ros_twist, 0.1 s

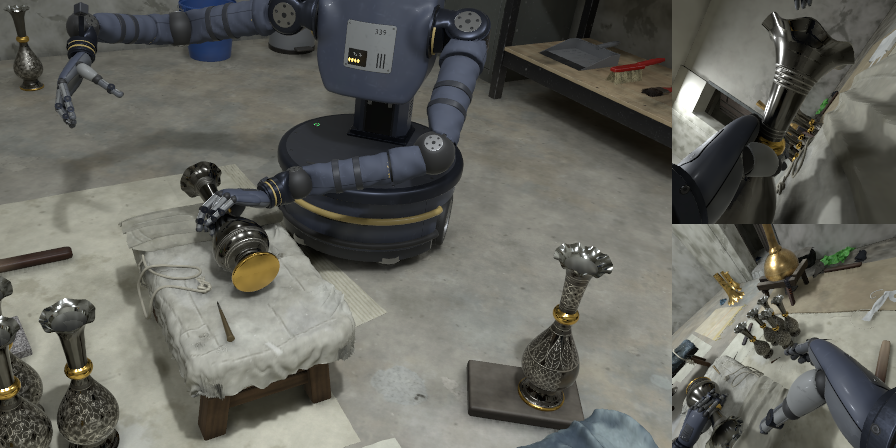R 529 -504 490, 25 81 -54, 87 -43 -24, 96, tips 15 -12 123, 21 106 124, 4 106 125, -13 107 122, -28 104 102. L 625 -179 295, 71 -25 -66, -40 63 -67, 0, tips 20 -60 115, 21 -73 125, 5 -37 119, -12 -56 120, -27 -86 110. Camera 1656 392 1056, -81 -24 -53, -31 95 6

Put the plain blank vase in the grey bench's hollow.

right_twist: {linear: {x: 0.000, y: 0.000, z: 0.000}, angular: {x: 0.00, y: 0.00, z: 0.00}}
right_gripper: {position: 0.096}
right_thumb: {thumb_x: 0.000, thumb_y: 0.000, thumb_z: 0.000}
right_index: {index_x: 0.000, index_y: 0.000, index_z: 0.000}
right_middle: {middle_x: 0.000, middle_y: 0.000, middle_z: 0.000}
right_ring: {ring_x: 0.000, ring_y: 0.000, ring_z: 0.000}
right_little: {little_x: 0.000, little_y: 0.000, little_z: 0.000}
left_twist: {linear: {x: 0.009, y: -0.005, z: -0.011}, angular: {x: 0.00, y: 0.00, z: 0.00}}
left_gripper: {position: 0.000}
left_thumb: {thumb_x: 0.000, thumb_y: 0.000, thumb_z: 0.000}
left_index: {index_x: 0.000, index_y: 0.000, index_z: 0.000}
left_middle: {middle_x: 0.000, middle_y: 0.000, middle_z: 0.000}
left_ring: {ring_x: 0.000, ring_y: 0.000, ring_z: 0.000}
left_little: {little_x: 0.000, little_y: 0.000, little_z: 0.000}
